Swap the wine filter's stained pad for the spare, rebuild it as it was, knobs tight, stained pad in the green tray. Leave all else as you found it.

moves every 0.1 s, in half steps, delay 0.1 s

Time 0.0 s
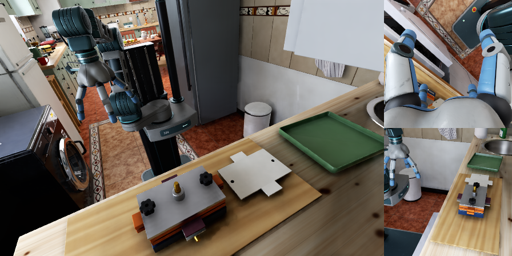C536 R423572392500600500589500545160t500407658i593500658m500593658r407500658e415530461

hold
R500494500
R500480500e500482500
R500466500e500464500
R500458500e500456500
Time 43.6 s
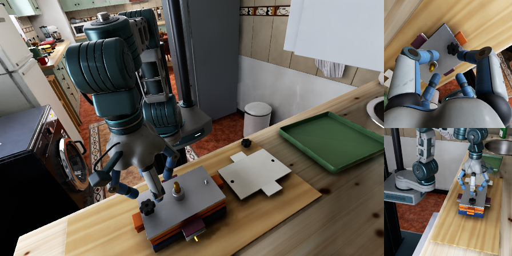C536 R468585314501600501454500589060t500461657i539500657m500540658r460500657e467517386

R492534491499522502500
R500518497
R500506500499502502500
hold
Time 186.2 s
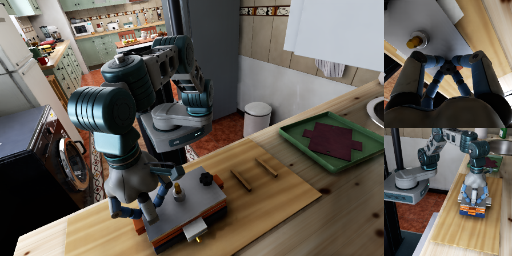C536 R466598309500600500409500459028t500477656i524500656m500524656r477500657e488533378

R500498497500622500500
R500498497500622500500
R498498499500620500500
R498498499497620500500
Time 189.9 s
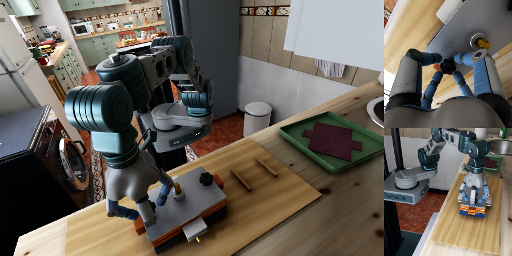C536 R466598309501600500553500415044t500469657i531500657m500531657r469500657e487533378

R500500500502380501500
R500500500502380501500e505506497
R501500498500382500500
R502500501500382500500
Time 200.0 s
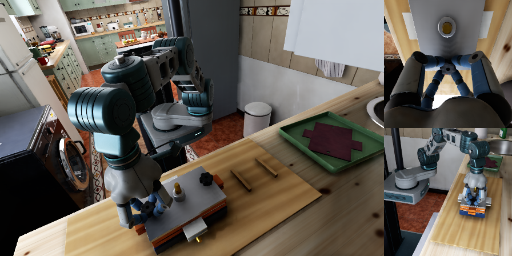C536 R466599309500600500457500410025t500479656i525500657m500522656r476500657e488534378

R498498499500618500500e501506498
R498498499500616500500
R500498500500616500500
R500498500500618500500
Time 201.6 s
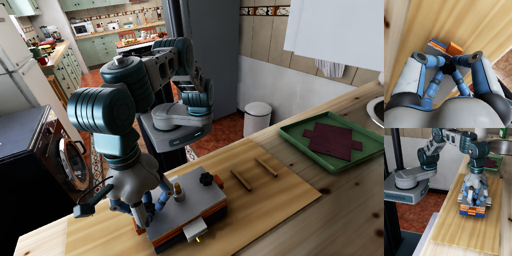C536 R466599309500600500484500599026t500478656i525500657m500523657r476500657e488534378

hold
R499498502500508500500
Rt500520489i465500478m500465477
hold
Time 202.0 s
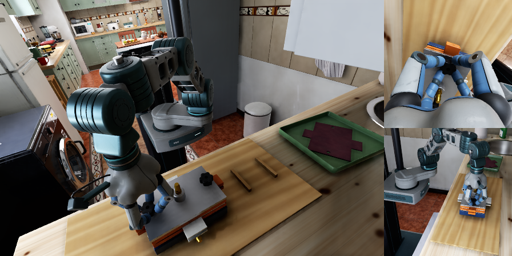C536 R466599309500600500501500600026t500478656i525500657m500523657r476500657e488534378

Rt500516492i472500485m500473484r528500485
Rt500506498i490500496m500490496r510500496
R500496500500504500500t500499500i501500500m500501500r499500500
Rt500497500i503500500m500503500r497500500
R500492500t500495500i505500500m500505500r495500500
R500484500t500482500i517500499m500518499r483500499
R500472500500500500500t500469501i527500500m500530500r472500500
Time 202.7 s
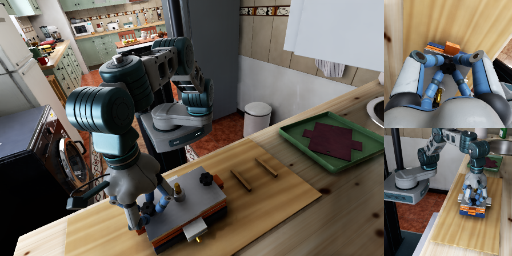C536 R466598309500600500502500600033t500474656i528500657m500527657r472500657e488534378

R502452501500484500500t500475501m500525500r477500500
R502428501500464500500m500515500
R499406504500436500500t500497500
R497396516500414500500
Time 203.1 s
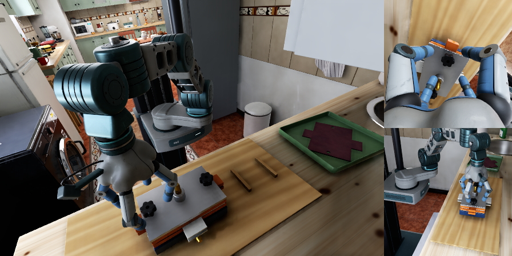C536 R466588309500600500489500599088t500446658i553500658m500553657r448500658e488531378

R499414546500400500500
R499440580501394498500
R501468607501398498500
R499490615502406501500
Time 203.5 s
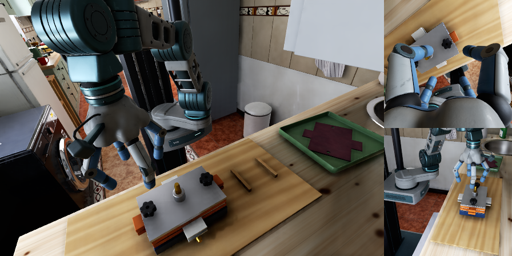C536 R465570319500600499428500569090t500446658i554500657m500554657r446500657e489524384

R498500604502420501500
R500500585503436500500
R500500557503456500500
R499502536503472500500
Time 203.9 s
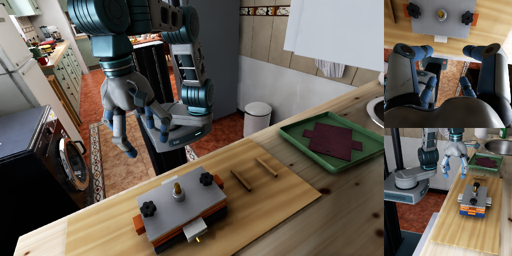C536 R465568340500600499401500516090t500446658i554500657m500554657r446500657e494518405

R499502517
hold
R498500499500500500500
hold
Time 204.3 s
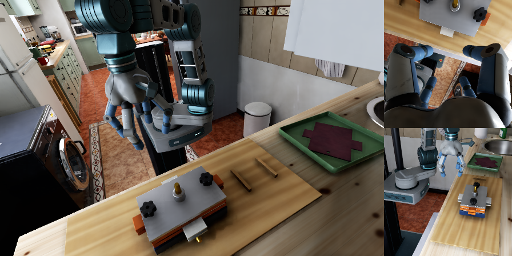C536 R465568345500600500400500503090t500446658i554500657m500554657r446500657e496517409

hold
hold
hold
hold
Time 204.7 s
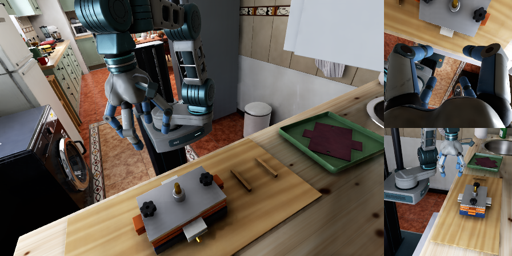C536 R464568345500600500400500503090t500446658i554500657m500554657r446500657e496517409

hold
hold
hold
hold
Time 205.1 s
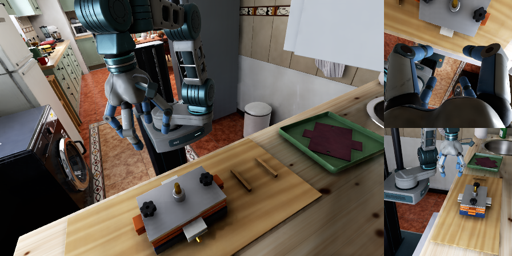C536 R464568345500600500400500503090t500446658i554500657m500554657r446500657e495517409

hold
hold
hold
hold
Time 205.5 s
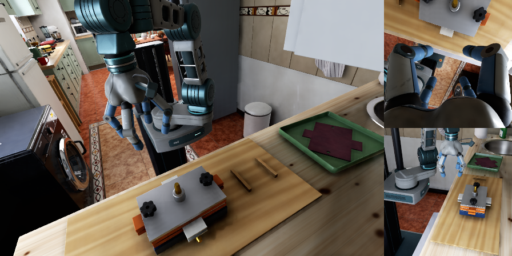C536 R464568345500600500400500503090t500446658i554500657m500554657r446500657e495517409

done
